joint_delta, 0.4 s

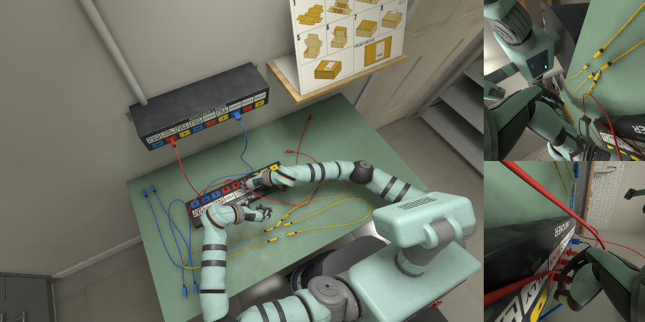R joints 101 6 -62 62 -145 45 141, 627 257 866, 72 17 -67, -13 99 10, 2, tips 12 27 90, 16 46 93, 5 38 53. L joints 71 107 -47 109 -41 85 4, 471 266 967, 52 -63 -58, 80 59 8, 45, tips 13 1 103, 13 -77 103, 5 -36 63. Torso joints 107. Base. Camera 249 417 1806, 43 -18 -88, -43 -90 -3

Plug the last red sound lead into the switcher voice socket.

R490517495568447538545513t502493500i498513499m500499509 L641397532583177694660475t501481487i501517489m500500501 B500500500
